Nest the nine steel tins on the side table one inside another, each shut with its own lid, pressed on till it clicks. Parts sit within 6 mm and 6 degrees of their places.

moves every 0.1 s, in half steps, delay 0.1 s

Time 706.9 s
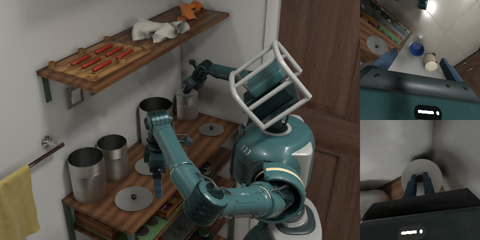C530 R502758766458579545574501567017e582714691 L480715523500600500491500400110e509677455

R501458487500498502500e509504496
R507462471500496502500e526508496
R513464453502492501500e541510492
R520464431502488501500e558514485
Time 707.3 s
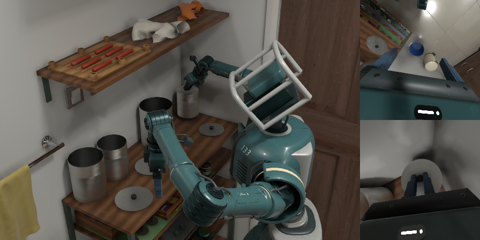C530 R503752762457579544573501568017e584714691 L480715523500600500491500400110e509677455

R524462414500486502500
R528466400499484502500
R527468396500484500500
R521470394500484500500
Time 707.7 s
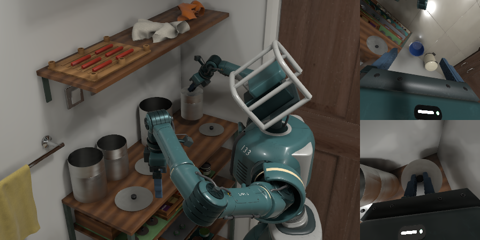C530 R508746744452578540566502576017e598717687 L480715523500600500491500400110e509677455

R512468392500484502500e547514476
R501468390500484502500e534516481
R491466393500484500500
R479466392500482500500
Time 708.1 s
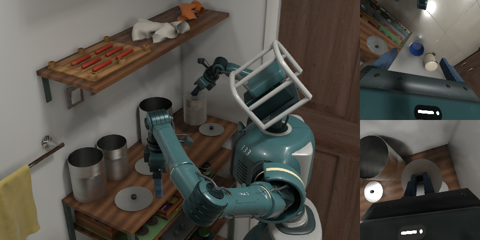C530 R510740722449578535557501582017e607719683 L480715523500600500491500400110e509677455

R471466394500482502500
R461466396500484502500e477498514
R456466400500484500500e460496522
R448464402500484500500e447490528
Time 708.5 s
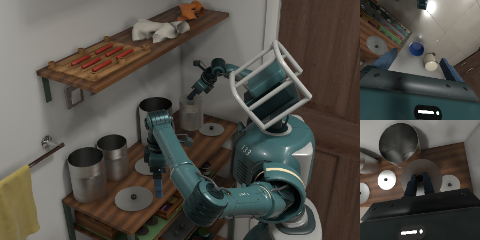C530 R504734700445579528547501588017e606718683 L480715523500600500491500400110e509677455

R445464405500484502500e437488528
R442464407500484502500
R439468412500484502500
R431468416500482502500
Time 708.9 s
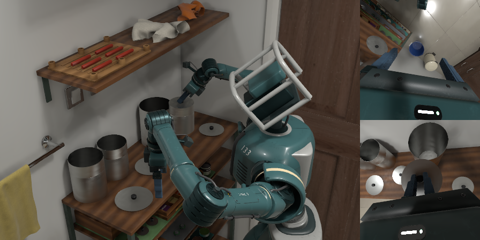C530 R493727681442579522536501593017e592715689 L480715523500600500491500400110e509677455

R425468422500482502500
R415468435500484500500
R411470448500486500500
R403472467500484502500
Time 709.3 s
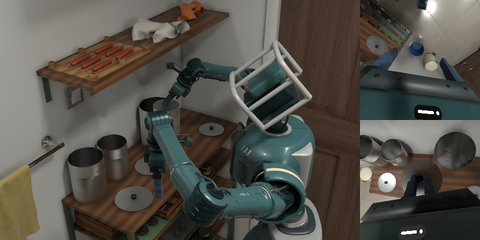C530 R476722666441579515525501597017e570710692 L480715523500600500491500400110e509677455

R399476482500484502500e417478488
R398480503500484502500
R397482518500486502500
R408488529500486502500
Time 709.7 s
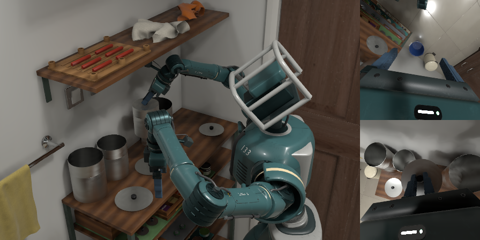C530 R455718663439579508514501599017e551706690 L480715523500600500491500400110e509677455

R422490534500488502500
R442490533501490504500
R461492524500494502500
R483492515
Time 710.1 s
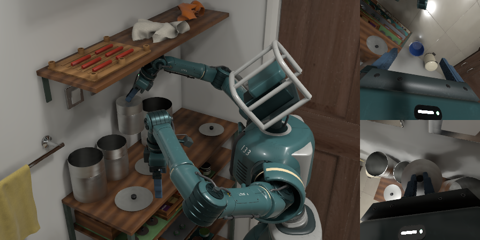C530 R439717669438579503505501600017e540705686 L480715523500600500491500400110e509677455

hold
hold
R504494501
hold
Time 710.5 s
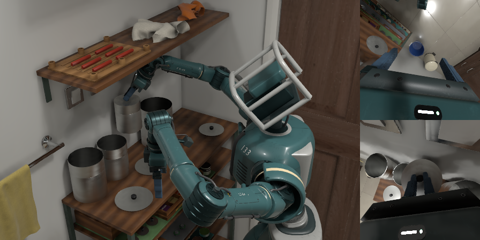C530 R438717670438579503505501600017e538704685 L480715523500600500491500400110e509677455

R502496500500500502500
R499496496
R497494488
R490494476
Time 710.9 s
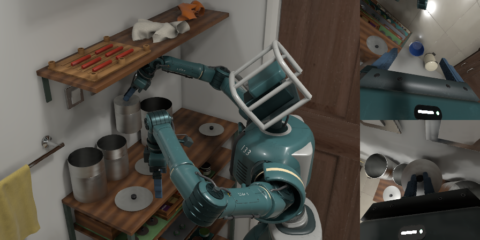C530 R437717670438578503505501600017e538705685 L480715523500600500491500400110e509677455

R481494464
R472496454
R466498447
R465496443
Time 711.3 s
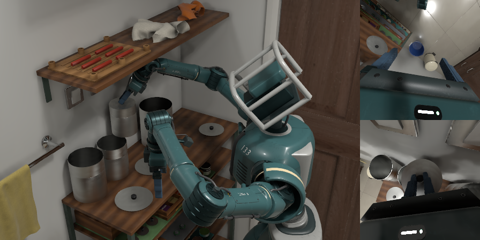C530 R432717662438579503505501600017e533704683 L480715523500600500491500400110e509677455

R464496441
R467496444
R471496452
R476494461
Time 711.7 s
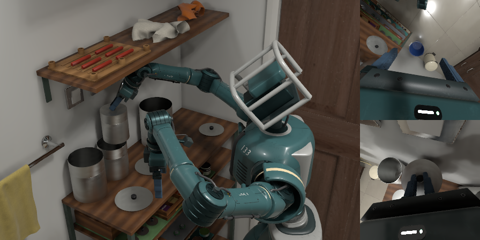C530 R425718651438579503505500600017e524703677 L480715523500600500491500400110e509677455

R482494471
R492498484
R500502492
R502508500e507498504
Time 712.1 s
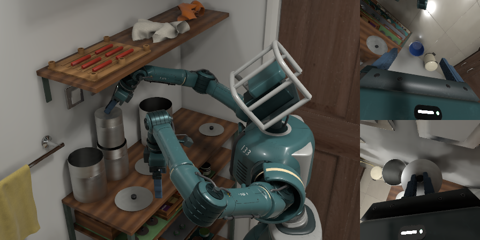C530 R421718645438578503505500600017e519702673 L480715523500600500491500400110e509677455

R502514501
R502522500
R503534497
R504550499
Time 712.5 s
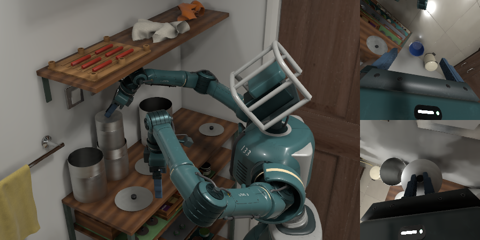C530 R421723645438578503505500600017e520703674 L480715523500600500491500400110e509677455

R504568499
R502578501
R502588500
R502584500
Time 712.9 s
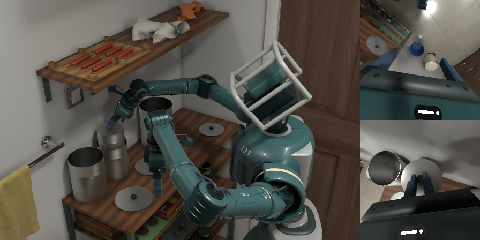C530 R421741646438578503505500600017e522711676 L480715523500600500491500400110e509677455

R504574499
R504558501
R504542499
R502526500
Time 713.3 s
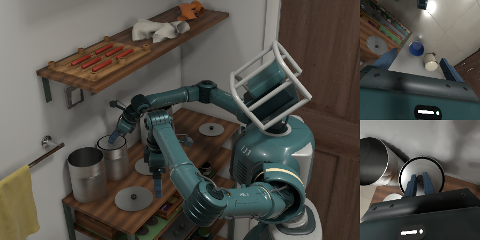C530 R421755646438578503506500600017e523716677 L480715523500600500491500400110e509677455

R501512498
R502504500
hold
hold
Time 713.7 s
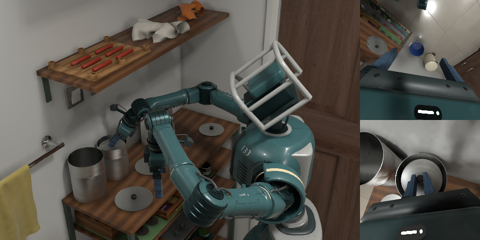C530 R421757646438578503505500600017e523717677 L480715523500600500491500400110e509677455

R502498500
R502502500500500500510
R502500500500500500507
hold
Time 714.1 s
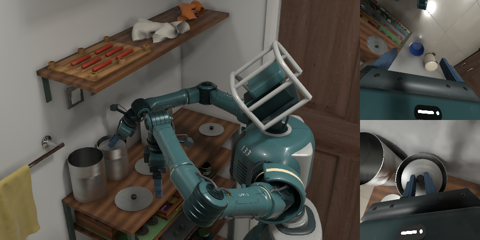C530 R421757646438578503505501600026e523717677 L480715523500600500491500400110e509677455

hold
R500498500
R502480500
R507460504500504500512e505478505
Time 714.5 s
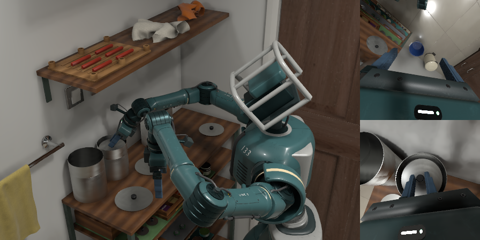C530 R421757646438578503505500600024e523717677 L480715523500600500491500400110e509677455

R533462516500514502500
R559476528499526504500
R585490542501536506500
R599494549501542506500
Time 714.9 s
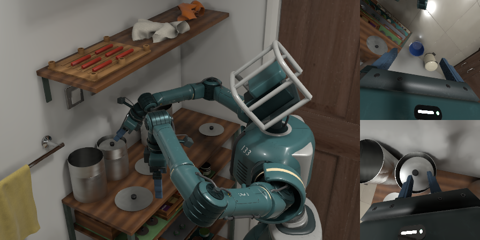C530 R430750650437577511518501598036e528714680 L480715523500600500491500400110e509677455

R606502552501544506500
R606506554501544506500
R607510556503546505500
R605512558505546505500
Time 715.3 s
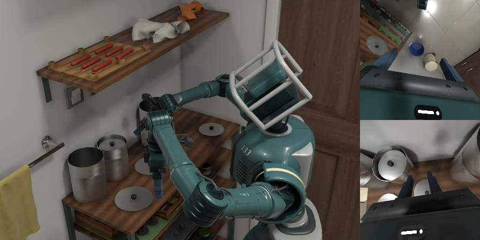C530 R452751661440574531547501588036e543714688 L480715523500600500491500400110e509677455

R604518560505546505500
R603524563505546503500
R601528565505546503500
R597532566505546503500
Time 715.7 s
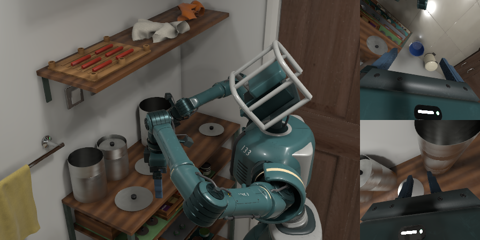C530 R476755675453570554576501565036e561715692 L480715523500600500491500400110e509677455

R596536569507548502500
R594538571507548502500
R593540574507546502500
R589540574507546502500
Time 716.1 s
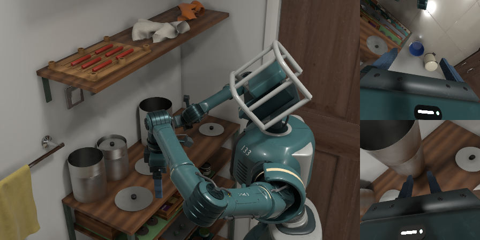C530 R493762688470567568592501540036e570714692 L480715523500600500491500400110e509677455

R586540577506546500500
R584540578508546500500
R581538576508546500500
R581538576506544500500e522500498
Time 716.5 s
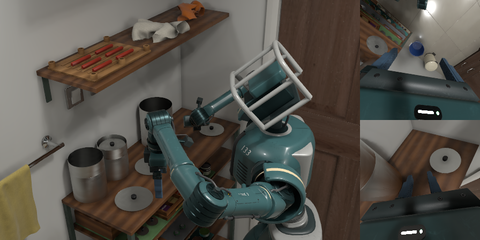C530 R511771704494563578600501507036e578712692 L480715523500600500491500400110e509677455

R579538577506544499500e518502499
R574536574506542499500
R558530560506534499500
R542522543504524499500
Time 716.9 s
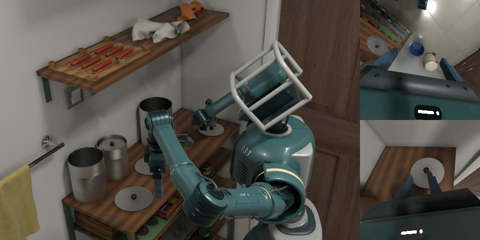C530 R527779720518559578597501477036e582712692 L480715523500600500491500400110e509677455

R522510521502512500500
hold
R500500500
hold
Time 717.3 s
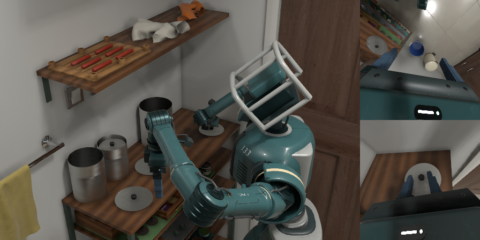C530 R531781724525558578595501469036e582712692 L480715523500600500491500400110e509677455

R500502502
R503514514
R508528525500500500496
R506536525
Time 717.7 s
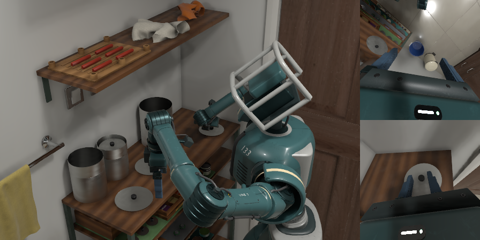C530 R532783726525558578595501469036e582712692 L480715523500600500491500400110e509677455

R504536517500500500495
R502530510
R501520504
R500510500
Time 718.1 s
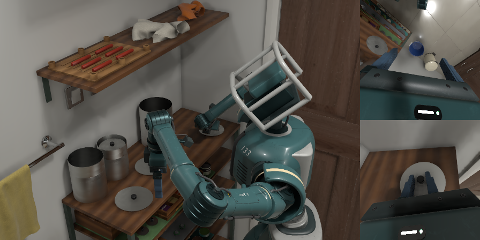C530 R533789729525558578595501469028e579713692 L480715523500600500491500400110e509677455

hold
hold
R500500500500500500472
hold
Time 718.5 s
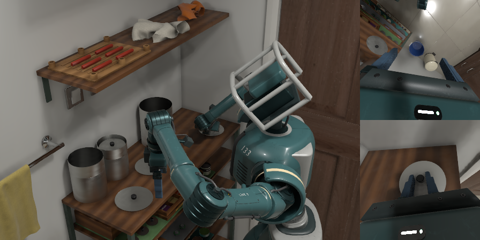C530 R533790729525558578595501469028e578713692 L480715523500600500491500400110e509677455

hold
hold
R500496498
R499478494500496500500
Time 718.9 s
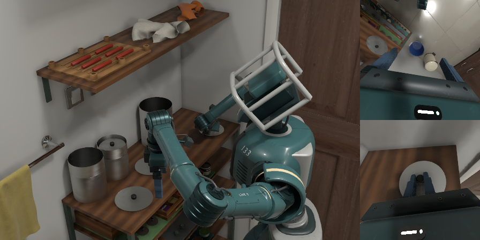C530 R533790729525558578595501469019e578713692 L480715523500600500491500400110e509677455

R495456487500490500500
R483440465500480500500
R471434441500472500500
R463432427500466500500e533492494
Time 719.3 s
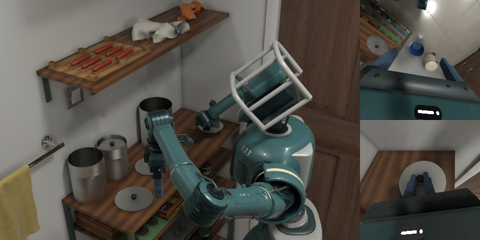C530 R529779722514558580598501482019e585710691 L480715523500600500491500400110e509677455

R460434422500464500500e527498493
R453442421500464500500
R445448421502464500500
R435454422502462500500
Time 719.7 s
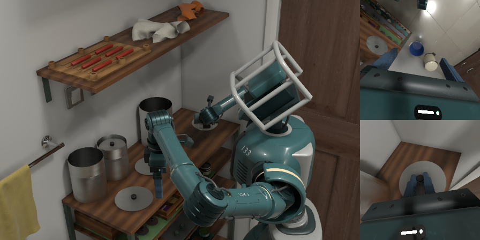C530 R521768707496558581600501505019e589709690 L481715523500600500491500400110e509677455

R427460424500462500500
R421466425500464500500
R417470426500464500500
R414474429500462500500
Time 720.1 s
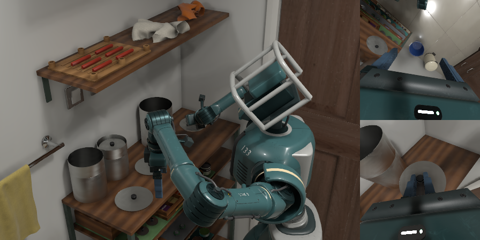C530 R506759691474558578595500532019e581711692 L480715523500600500491500400110e509677455

R413478431500462500500
R411480432500462500500
R409482432499462502500
R408482437499462502500
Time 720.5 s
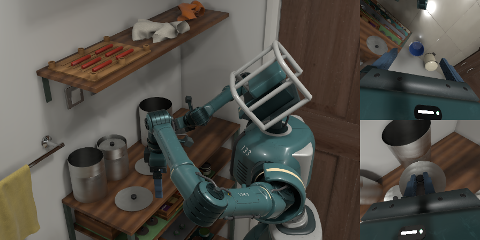C530 R487755676454558568583500556019e567715692 L480715523500600500491500400110e509677455

R408484439500462500500e438500493
R405484442500462500500
R402484446500462500500
R398486454500462500500
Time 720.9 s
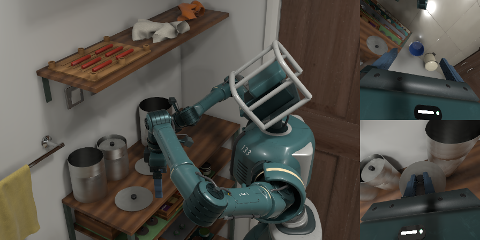C530 R468751664438558553565500576019e554716691 L480715523500600500491500400110e509677455

R396486464500462502500
R396488481499464502500
R400490494499464502500
R419494508500472500500
